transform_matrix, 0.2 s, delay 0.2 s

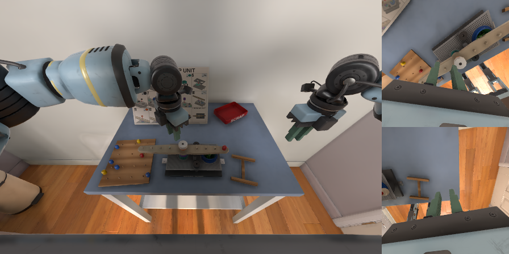R 448 -342 162, 0 0 -100, 11 -99 0, 21. L 471 60 150, 0 0 -100, -76 -65 0, 28. Base. Head 0 46. Camera 178 0 488, 69 0 -72, 0 -100 0
right matrix: 0.994 0.110 -0.002 0.448 0.110 -0.994 0.001 -0.342 -0.002 -0.001 -1.000 0.162; gripper: 0.021
left matrix: 0.648 -0.761 0.000 0.471 -0.761 -0.648 0.003 0.060 -0.002 -0.001 -1.000 0.150; gripper: 0.028
base: 0.000 0.000 0.000
head: 0.001 0.803

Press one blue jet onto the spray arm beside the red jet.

left matrix: 0.769 -0.639 0.002 0.484 -0.639 -0.769 0.002 0.155 0.000 -0.003 -1.000 0.130
head: 0.000 0.802
